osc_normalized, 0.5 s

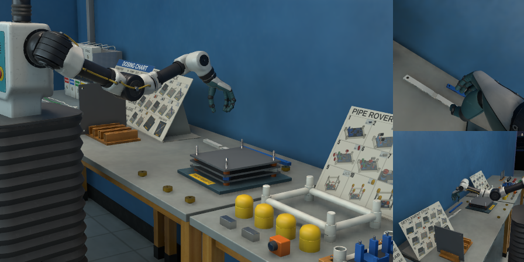R 722 -199 176, 0 0 -100, 97 -23 0, 36, tips 15 21 124, 21 72 125, 4 72 125, -13 73 122, -27 75 109. Base. Camera -857 -1904 615, 63 74 -22, 76 -65 0

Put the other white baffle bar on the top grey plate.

[-0.002, 0.003, -0.267, 0.000, 0.000, 0.000, 0.24, 0.000, 0.000, 0.000, 0.000, 0.000, 0.000, 0.000, 0.000, 0.000, 0.000, 0.000, 0.000, 0.000, 0.000, 0.000, 0.000, 0.000, 0.000]
